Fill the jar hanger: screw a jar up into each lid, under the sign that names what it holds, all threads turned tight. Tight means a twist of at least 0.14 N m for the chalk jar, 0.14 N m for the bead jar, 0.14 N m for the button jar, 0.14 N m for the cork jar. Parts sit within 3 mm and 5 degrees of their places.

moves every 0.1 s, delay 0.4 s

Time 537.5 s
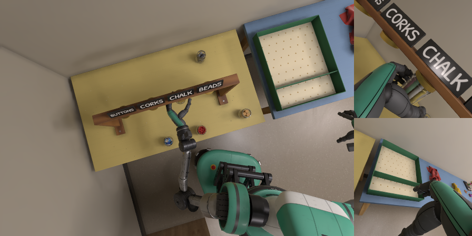C586 R672724256500600500514500599096t515488623i521606624m504606625r487607622l472604602e727721189 L503741291538518591592500461067t515495625i521412626m504413626r488412621l472411609e506775164

L501500499500497500500t500491499i500505499m500503499r500501500l500503500
L501500499500493500500t501481497i500511499m500506499r500503500
L502501499500488500500t502476494i499514498m500508498r500504500
L502501499499481500500t501480496i499512499m500507499
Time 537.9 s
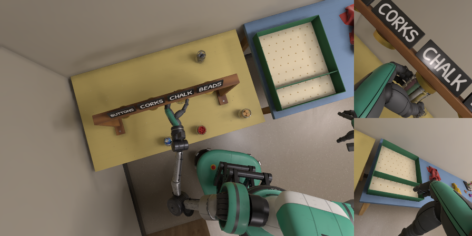C586 R672724256500600500514500599096t515488623i521606624m504606625r487607622l472604602e727721189 L502741291547518586588500452052t515486625i521419626m504419626r488418622l472419609e501770161

L503502499499475500500t501482497m500508499l501503500e538527528
L504502499500472499500t500485498i500510499m500507499
L504502500500472499500t500488498i500509499m500506499r500502500e538518535
L504502500499472499500t500490499i499507499m500505499e534512537
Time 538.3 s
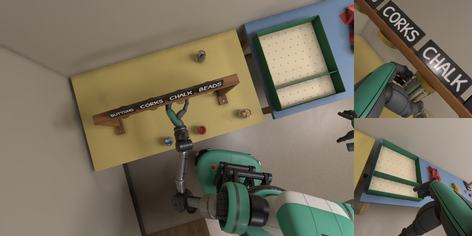C586 R672724256500600500514500599096t515488623i521606624m504606625r487607622l472604602e727721189 L503741291538517591592500462048t515483624i521420626m504419625r488418622l472422609e506776164

L504502500499472500500t499491499e531507538
L504502501499472500500t499492499i499506499m500504499e529503539
L504502501499472499500t499492499i500505499e527498539
L504502502500472499500e519493539
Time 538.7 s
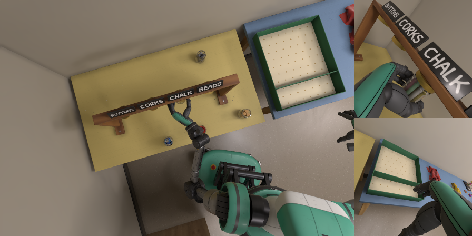C586 R672724256500600500514500599096t515488623i521606624m504606625r487607622l472604602e727721189 L502740291501517599600500499048t516484624i522420626m504420626r488419622l473425609e523786177

L504502502500473500500e507488538
L503501501499478500500e504489532
L502501501499484500500t499493499i499504500m499503499
L501501500500490500500t500498500i500501500m500501500r500501500
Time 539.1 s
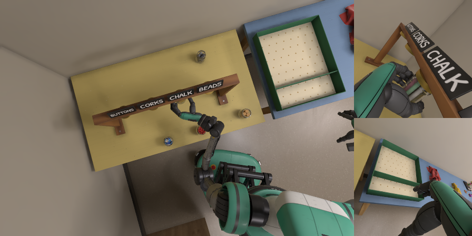C586 R672724256500600500514500599096t515488623i521606624m504606625r487607622l472604602e727721189 L502740291461518590592500540049t516485624i521421625m505420626r488419622l473425609e535787194

L501501500500495499500t500501500i500499500m500499500r500499500l500499500
L501501500500497499500t500501500i500499500m500499500r500498500l500498500
L500501500t500502500i500498500m500498500r500497500l500497500
L499501499499506500500t500502500i500498500m500498500r500497500l500497500
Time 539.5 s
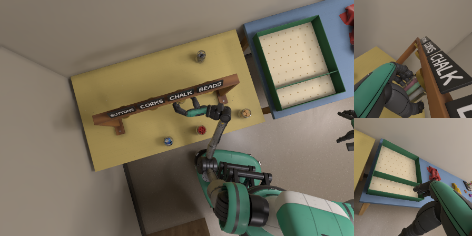C586 R672724257500600500514500599096t515488623i521606624m504606625r487607622l472604602e727721189 L502740291434517573574500567049t516485624i522420625m505420626r488419622l473425609e538783207

L497501499499515500500t500506500i500495500m500495500r500495500l500493500
L496500497500523500500t499507500i500494500m500494500r500495500l500489500
L496499497500529500500i500496500m500496500e475509458
L496499497500531500500i499498500l500495499e470505454
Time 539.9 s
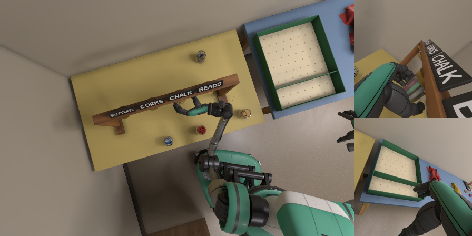C586 R672724256500600500514500599096t515488623i521606624m504606625r487607622l472604602e727721189 L503740291430517569570500571053t516487625i522418625m504418626r488417622l473423609e540782209

L496499498500531500500e470501454
L496500499500531500500e471497455
L496500499501531500500e468491456
L496499499501530500500l499496499e465485457
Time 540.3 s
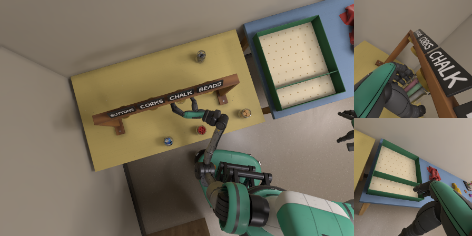C586 R672724256500600500514500599096t515488623i521606624m504606625r487607622l472604602e727721189 L502741291455518587589500546066t515493625i522413625m504412626r487412622l472412609e533786196

L495499499500530500500
L495498499500528500500
L495499500500525500500t500497500i500503500m500503500r500502500l500501500
L495499501500518500500t500492500i500508500m500508500r500508500l500507500
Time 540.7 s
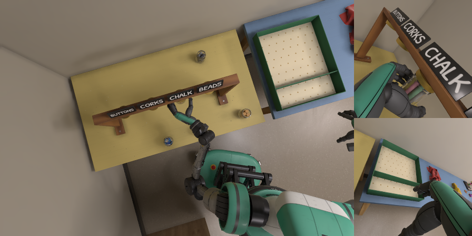C586 R672724256500600500514500599096t515488623i521606624m504606625r487607622l472604602e727721189 L502741291498518598600500502067t515494625i521412625m504412626r487412622l473414610e520785177

L496499501500512500500t500497500i500502500m500501499r500506500l500505500e478477488
Lt500486499i500507500m500504499r500506500l500505500e488486493
Lt500498500i500504500m500504500l500502500
L500500500500500500500t500497500i500505500r500504500l500504500
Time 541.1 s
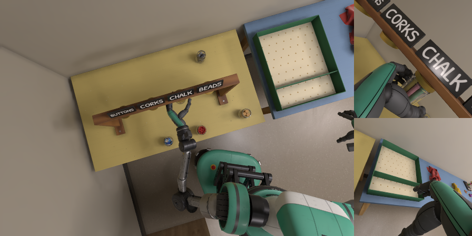C586 R672724256500600500514500599096t515488623i521606624m504606625r487607622l472604602e727721189 L503741291538518591592500461066t515494625i521413625m504413626r487412622l472411609e504774163

L500500500i500501500m499500500r500500499l500503500
Lt501485498i500507499m500502499r500502499l500503500
L501500499500499500500t502475495i500512499m500505499r500503499
L501500499500494500500t502475494i500513498m500506499r500503500
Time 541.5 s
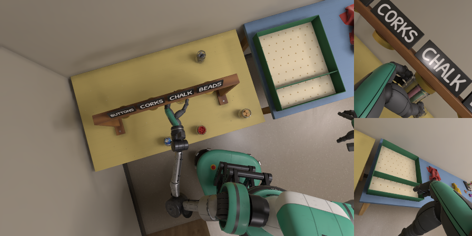C586 R672724256500600500514500599096t515488623i521606624m504606625r487607622l472604602e727720189 L502741291548518586587500451051t515485624i521419626m504418625r487419622l473418609e498767160

L501501499500488500500t501478495m500507499l500502500
L502501499500480500500t500481497i500512499
L503502499499474499500t500484498i499510499m500506499e537533528
L504502499499472499500t499486498i499509499m500504499r500502500
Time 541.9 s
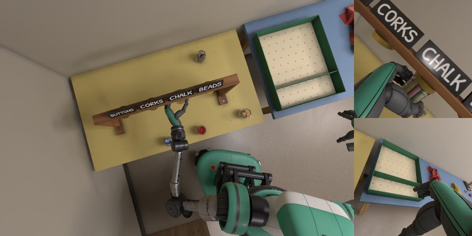C586 R672724256500600500514500599096t515488623i521606624m504606625r487607622l472604602e727720189 L502741291548518586587500451049t515484624i521420625m504419625r487419621l473422609e498767160

L504502500500471499500t499488498i499508499
L504502500500471499500t499489498i500507499e533515539
L504502501499471500500t499490499m500503500
L504502501499471500500
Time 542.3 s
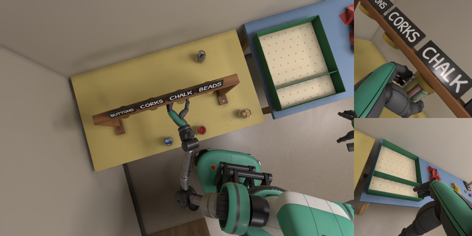C586 R672724256500600500514500599096t515488623i521606624m504606625r487607622l472604602e727721189 L502740291523518596597501476049t516483624i521420626m504419625r487419622l472423609e511779168

L504502501500472499500t498489499
L503502502500472499500e524495541
L503502502499472500500
L503501502499477500500
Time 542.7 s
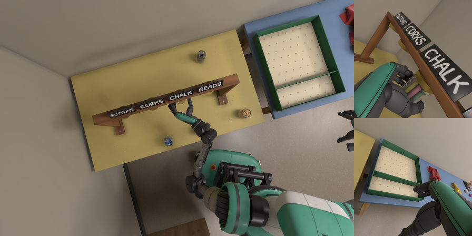C586 R672724256500600500514500599096t515488623i521606624m504606625r487607622l472604602e727721189 L502740291482517597598500519049t516484624i522420625m505419625r487419622l472423609e525786184

L502501501499483500500t499491499i499504500m500502500r500501500
L501502500500490500500t499497500i500502500m500501500
L501502500500495500500t500501500i500499500m500499500r500499500l500499500
L500501500499497499500t500501500i500499500m500499500r500498500l500498500
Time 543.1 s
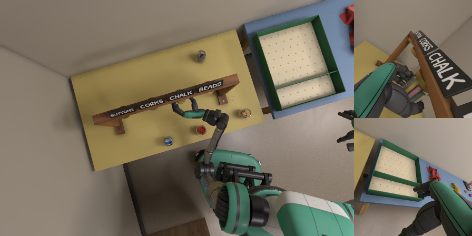C586 R672724256500600500514500599096t515488623i521606624m504606625r487607622l472604602e727721189 L502740291444517581582500557050t516485625i522420625m505420625r487419622l472423609e536784202

Lt500502500i500498500m500498500r500498500l500497500
L498501500500506500500t500502500i500498500m500497500r500497500l500497500
L497501499500515500500t499507500i500495500m500494500r500495500l500493500
L496500497500523500500t499507500i500494500m500494500r500495500l500490500e480511467
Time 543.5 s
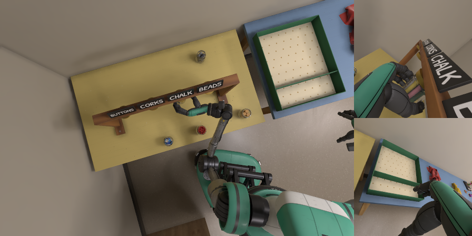C586 R672724256500600500514500599096t515488623i521606624m504606625r487607622l472604602e727721189 L503740291431517570571500570051t516486625i522419625m505419626r487419622l472423609e540782208

L496499497500528500500i499496500m500497500l500492499e474510459
L497499497500531500500e473506455
L497499498500531500500
L496499498500531500500m499500500l500497499
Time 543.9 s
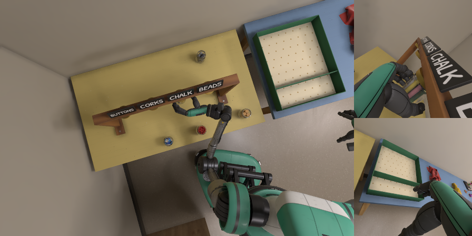C586 R672724257500600500514500599096t515488623i521606624m504606625r487607622l472604602e727721189 L502741291438518576577500563058t516489625i522416625m505415626r487415622l472418610e538784205

L495499499500531500500e467491455
L495499499501531500500e462484456
L495499499501530500500e460477459
L495499499500528500500
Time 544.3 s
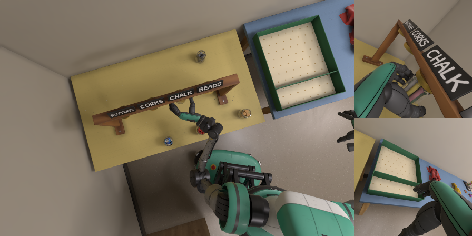C586 R672724256500600500514500599096t515488623i521606624m504606625r487607622l472604602e727721189 L502741291476518595597500525067t515494625i521412625m505412626r487412622l473414610e527786187

L495499500500525500500t500499500i500503500m500503500r500503500l499500500
L496499501500518500500t500494500i500508500m500509500r500508500l499506500
L497499501500511500500t500490500i500512500m500512500r500512500l500509500
L498499500t500490500i500510500m500507500r500506500l500508499
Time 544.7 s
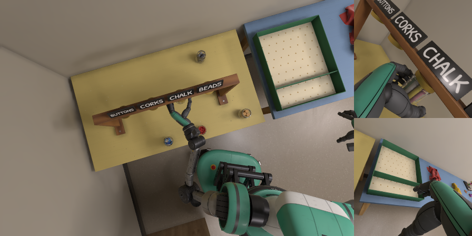C586 R672724256500600500514500599096t515488623i521606624m504606625r487607622l472604602e727721189 L503741291520518596598500479067t515494625i521412625m504412626r487412622l473412609e512780169

L500500500500500500500t500501500i500500499m500501500r500500499l500501499
Lt500495499i500503499m500502499r500502499l500501500
L501500499500497500500t501482497i500510499m500506498r500503500l500501500
L501501499500492500500t502470493i500517498m501510498r500504500
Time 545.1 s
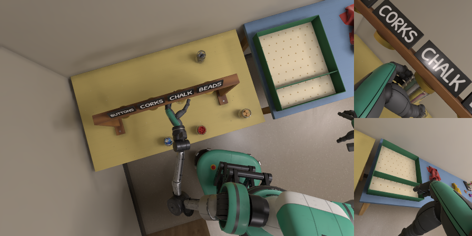C586 R672724256500600500514500599096t515488623i521606624m504606625r487607622l472604602e727721189 L502740291546518587588500453055t515489625i521419626m504419626r487419622l473418610e500769161

L502501498500485499500r500505500e523523514
L503502499499478499500t502470492i499520496m500514497l500503500
L504502499499472500500t501472493l500505500
L505502499500468500500t501473494i499519497m500513498
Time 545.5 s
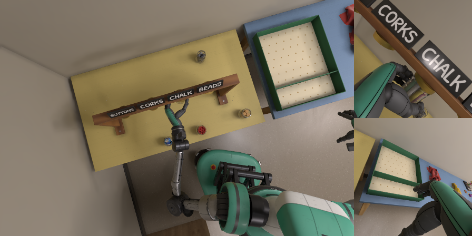C586 R672724256500600500514500599096t515488623i521606624m504606625r487607622l472604602e727721189 L502740291546518587589501454049t515485624i521420625m504420626r487420621l473422609e500769161

L505502500500468499500t500475494i499517497m500512497e539519542
L505502500500468498500t500477495i499515498m500510498l500501500e532511544
L505502501500468499500t500479496i499514498e531505546
L505502501499468499500t499481496i499512498m500509498e531500547
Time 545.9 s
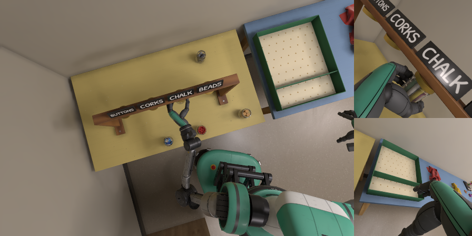C586 R672724256500600500514500599096t515488623i521606624m504606625r487607622l472604602e727721189 L502740291518518597598501481048t516484624i521421625m504421626r487421622l473425609e513781170

L505502502499468499500t499482497m500508498e528495546
L505502502500472499500i499511498r500503499l501500500e524492541
L504502501500477499500t499481497i499512498e519492533
L504501500500482499500t500479496i499513498
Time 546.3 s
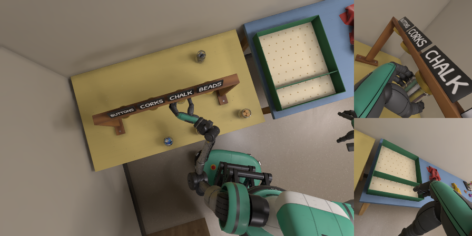C586 R672724256500600500514500599096t515488623i521606624m504606625r487607622l472604602e727721189 L502740291473517595596501527048t516485624i521422626m504421626r487421622l472426609e527786188

L504500499500486499500
L503500499
L503500498501496500500
hold
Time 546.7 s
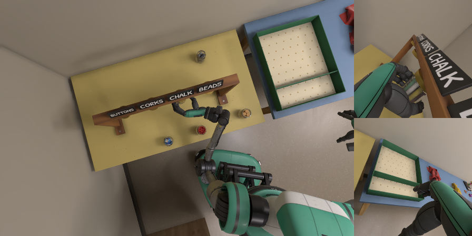C586 R672724256500600500514500599096t515488623i521606624m504606625r487607622l472604602e727721189 L502740291439517577579501562047t516485624i521422625m504422626r487421622l473426609e537784205

hold
L503501497500498499500t501486498i499509498m500507498r501503500l499500500
L504502497t500495500i500503500m500502500r500501500l499500500
L504502497t500501500i500499500m500499500r500499500l500499500
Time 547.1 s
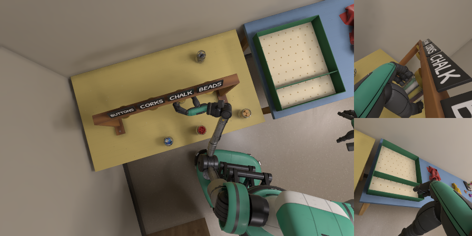C586 R672724256500600500514500599096t515488623i521606624m504606625r487607622l472604602e727721189 L502740291431517570571501570047t515484624i521422626m504421626r487421621l473426609e539782209

L504504497i500499500m500499500l501498500
L503507498t499501500i500499500m500499500r500498500l501497500
L501512499t499502500i500499500m500498500r500497500l500497500
L500519499500500500500t499505500i500496500m500495499r500494500l500493500
L500526498500502499500t499510500i499489499m500490499r500490500l500486499
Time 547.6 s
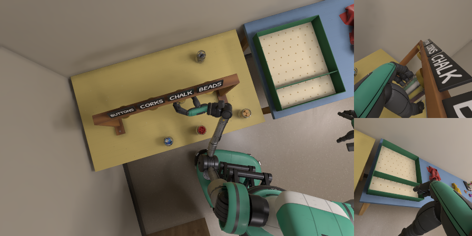C586 R672724256500600500514500599096t515488623i521606624m504606625r487607622l472604602e727721189 L502741291430517570571500571051t516486624i522420626m504419626r487420622l473425609e539782209

L502530495500506498500t500513500i499486499m500488499r500488500l500484498
L504530491500511497500i500491500m500492500r500492500
L505527486500516495500t500505500i500497500e489511456
L506524483500521494500l499498499e484508448
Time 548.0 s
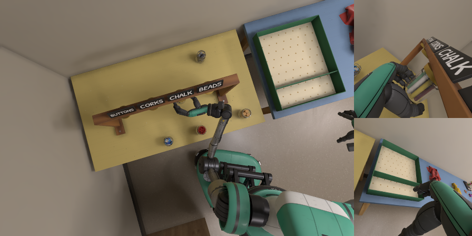C586 R672724256500600500514500599096t515488623i521606624m504606625r487607622l472604602e727721189 L503747290430517570571500571058t515489624i522416626m504415626r487415622l473418610e540784206

L506522482501524493500e481504441
L505522483502525493500e480498438
L503522484503525492500e477490437
L502522484503525492500
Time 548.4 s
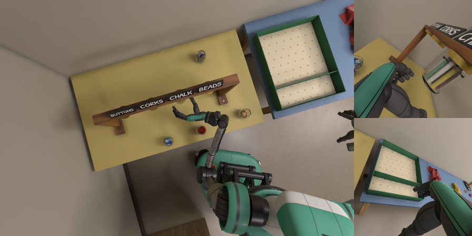C586 R672724256500600500514500599096t515488623i521606624m504606625r487607622l472604602e727721189 L505760286446521581583496556080t515501624i521405625m504406626r487405622l473407608e538788192

L502522482505526493500
L504522479506526493500e485471436
L507520472506524495500e502470437
L509517465507523497500e515468440
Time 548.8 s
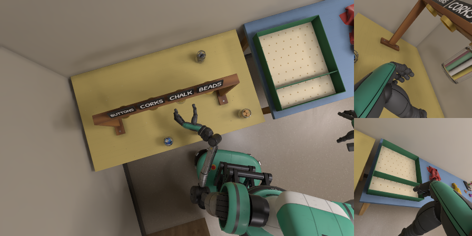C586 R672724256500600500514500599096t515488623i521606624m504606625r487607622l472604602e727721189 L508769280482522596596484522080t515501624i521406625m504405626r487405622l473408608e529787166

L512514457507521501500
L515515452506518504500
L517518451504515508500
L517520453502512511500
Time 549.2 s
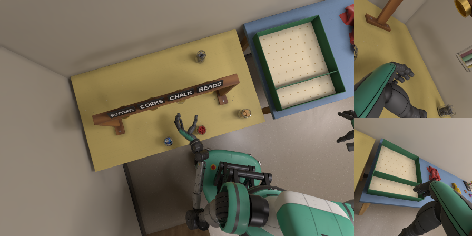C586 R672724256500600500514500599096t515488623i521606624m504606625r487607622l472604602e727721189 L512778270519514597596476484080t515501624i521406625m504405626r487405622l473408608e523776139

L516520459501509512500e546482482
L513519466501506512500e534485488
L509515477500504509500e519489493
L505510486500502506500e508493496
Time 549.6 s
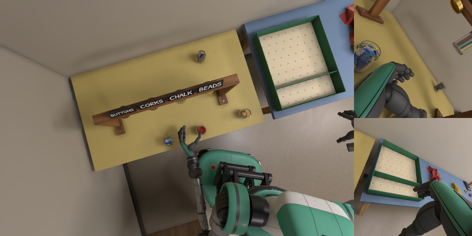C586 R672724256500600500514500599096t515488623i521606624m504606625r487607622l472604602e727721189 L519785250542510590590485460080t515501624i521406625m504405626r487405622l473408608e537762118

L502505493500501503500e502496498
Le500498498
hold
hold
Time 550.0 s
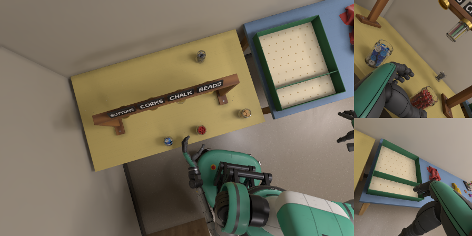C586 R672724256500600500514500599096t515488623i521606624m504606625r487607622l472604602e727721189 L524792237547516587588499453080t515501624i521406625m504405626r487405622l473408608e552755112

L503501506t500495500i500506500m500504500r500505500l500501501
L505503513e492509505
L508505521t500495500m500505500r500505500e488515509
L511507526t500497500i500502500m500501499e489519512
L512507527t500492500i500505500m500502499
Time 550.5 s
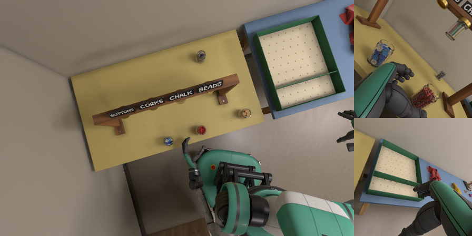C586 R672724256500600500514500599096t515488623i521606624m504606625r487607622l472604602e727721189 L524793235547517587588500452080t515501624i521406625m504405626r487405622l473408608e553754111

L512506524t500499500i500500501m500501500
L510506519i500499500
L508504515t500498500i500503500m500503500r500503500l500504501
L506503510t500491500i500510500m500508500r500508500l500510501
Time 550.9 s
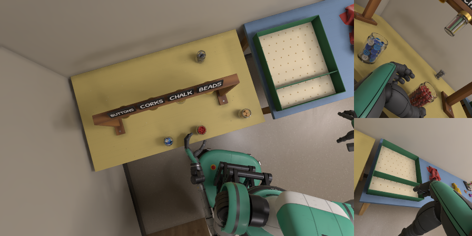C586 R672724256500600500514500599096t515488623i521606624m504606625r487607622l472604602e727721189 L528795243547517587588500452069t515495624i521412625m504410625r487411622l473409609e549760115

L503502506t500494500i500506500m500508500r500508500l500508500
L501501503t500493500m500502500r500506500
Lt501486498i500506499m500502499r500504500l499502500
Lt502476496i500511499m500504499
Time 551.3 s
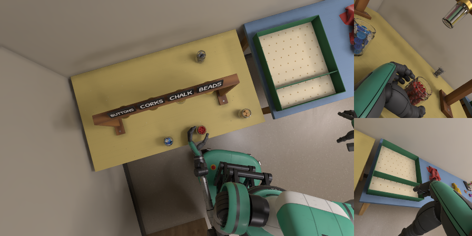C586 R672724256500600500514500599096t515488623i521606624m504606625r487607622l472604602e727721189 L532797252547517587588500452065t515493624i521413625m504412625r487412622l473410609e549767121

Lt502477495i500511498m500505499r500504499l500501500
L500499500t501476495i500515498m500509499l500502500
L500496500l500504500
L500492501t500476495
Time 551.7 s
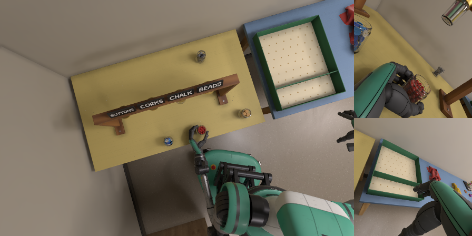C586 R672724256500600500514500599096t515488623i521606624m504606625r487607622l472604602e727721189 L533798254547517587588500452051t515485624i521420625m504418625r487419622l473419609e549769122

L500484505
L501478512500501500500
L502470521
L501465530500501500500
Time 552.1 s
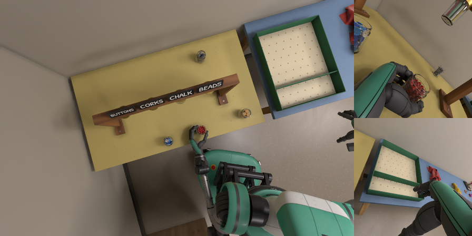C586 R672724256500600500514500599096t515488623i521606624m504606625r487607622l472604602e727721189 L533798254547517587588500452048t516483624i521421625m504420625r487420621l472422609e549768122

L501463537500502500500
L501462541500502500500
L501461543500502500500e460519546
L501460543e461515551
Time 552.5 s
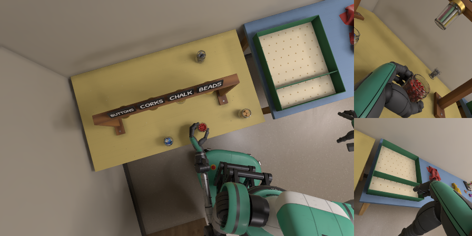C586 R672724256500600500514500599096t515488623i521606624m504606625r487607622l472604602e727721189 L534789259548517586587500452048t515483624i521421625m504420625r487420621l472424609e544770124

L500460542501502500500
L499460540500502500500
L497464535500502500500
L496469530500502500500
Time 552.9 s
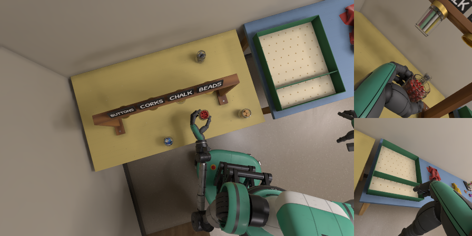C586 R672724256500600500514500599096t515488623i521606624m504606625r487607622l472604602e727721189 L534773276550517585586500449048t515483624i521421625m504420625r487420621l472424609e528778139

L496479521
L498486513500501501500
L499493506
hold
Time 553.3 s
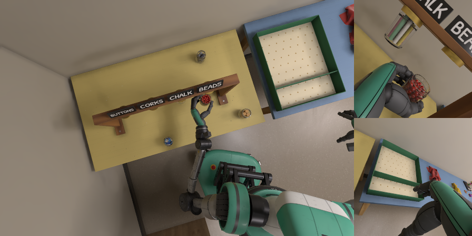C586 R672724256500600500514500599096t515488623i521606624m504606625r487607622l472604602e727721189 L534757293553517583584500446048t515483624i521421625m504420625r487420621l472424609e514780162

hold
hold
L501494500
L501488500499500500500e493495506
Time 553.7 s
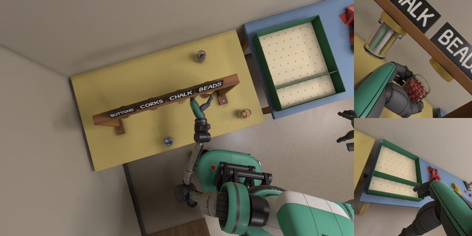C586 R672724256500600500514500599096t515488623i521606624m504606625r487607622l472604602e727721189 L533750300555518582583500444048t515483624i521421625m504420625r487420621l472424609e509778172

L501482500498500501500e489493510
L501480500e489492513
L501481500e491494512
L501483500e493494510
